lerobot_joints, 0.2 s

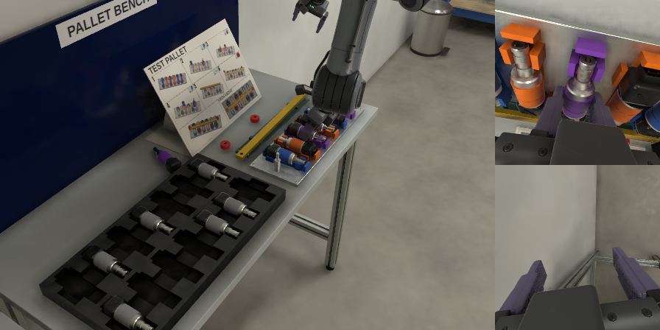R joints -33 -3 37 116 -14 -63 88, 229 -516 149, 25 -35 -90, -93 19 -33, 94. L joints 10 36 -102 104 34 -54 -132, 157 74 43, 35 -18 -92, 38 93 -4, 38. Torso joints 707. Base. Camera 87 1380 948, 15 -77 -63, -98 -20 0
{"right_j1.pos": -32.6, "right_j2.pos": -2.8, "right_j3.pos": 36.9, "right_j4.pos": 115.6, "right_j5.pos": -13.9, "right_j6.pos": -62.7, "right_j7.pos": 88.3, "right_grip.pos": 100, "left_j1.pos": 10.1, "left_j2.pos": 36.2, "left_j3.pos": -102.0, "left_j4.pos": 103.6, "left_j5.pos": 34.1, "left_j6.pos": -54.3, "left_j7.pos": -131.9, "left_grip.pos": 40, "t1.pos": 706.7, "forward.pos": 0.0, "left.pos": 0.0, "turn_left.pos": 0.0}

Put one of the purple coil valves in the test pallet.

{"right_j1.pos": -32.6, "right_j2.pos": -2.8, "right_j3.pos": 36.9, "right_j4.pos": 115.6, "right_j5.pos": -13.9, "right_j6.pos": -62.8, "right_j7.pos": 88.3, "right_grip.pos": 100, "left_j1.pos": 10.0, "left_j2.pos": 36.0, "left_j3.pos": -101.7, "left_j4.pos": 102.9, "left_j5.pos": 33.3, "left_j6.pos": -53.9, "left_j7.pos": -131.3, "left_grip.pos": 52, "t1.pos": 706.7, "forward.pos": 0.0, "left.pos": 0.0, "turn_left.pos": 0.0}
